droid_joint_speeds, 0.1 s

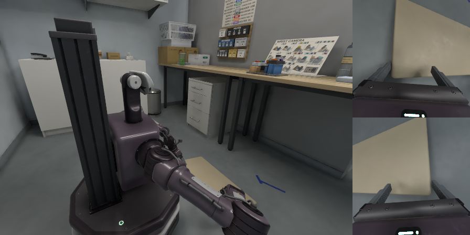R joints 76 72 -113 111 -27 -13 -60, 459 -243 77, 39 30 -87, 2 -95 -32, 110. L joints 75 69 -111 112 -28 -15 -57, 459 222 77, 38 -31 -87, -2 -95 33, 110. Torso joints 8. Base. Camera -114 -642 868, 48 80 -37, 86 -51 2

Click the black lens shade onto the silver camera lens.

[0.00, 0.00, 0.00, 0.00, 0.00, 0.00, 0.00, 0.00, 0.00, 0.00, 0.00, 0.00, 0.00, 0.00, 0.00, 0.00, 0.000, -0.016, 0.033, -0.06]
